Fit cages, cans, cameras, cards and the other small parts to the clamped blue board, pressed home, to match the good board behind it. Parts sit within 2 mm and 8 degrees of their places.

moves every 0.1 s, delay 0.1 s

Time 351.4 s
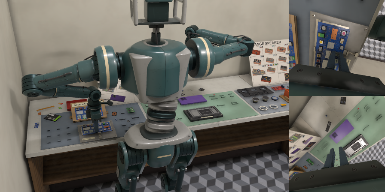C529 R568681668500600500597500477015e629632624 L441733585500600500527500404012e383649546

hold
L500500500500500500506
L500499500
hold
hold
L500501500
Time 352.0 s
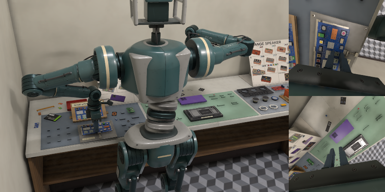C529 R568681668500600500597500477015e629632624 L441733585500600500527500404018e383649546

L500502500
L500502500
L500502500
hold
L500501500500500500497
hold
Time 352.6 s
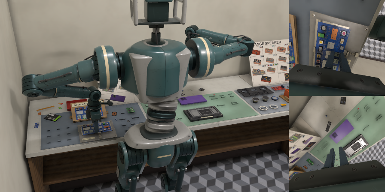C529 R568681668500600500597500477015e629632624 L441734585500600500527500404018e383649547

hold
hold
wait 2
L500500499
hold
L500499499
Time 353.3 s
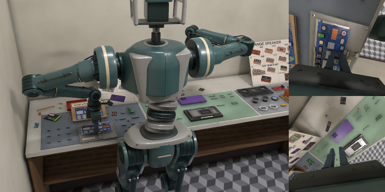C529 R568681668500600500597500477015e629632624 L441734585500600500527500404016e383649547

hold
hold
L500500500500500500497
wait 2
L500500500500500500493
L500500500500500500493
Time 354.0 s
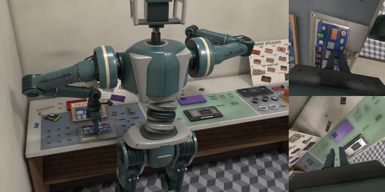C529 R568681668500600500597500477015e629632624 L441734585500600500527500404014e383649546

hold
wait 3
L500500500500500500510
L500500500500500500503
hold
hold
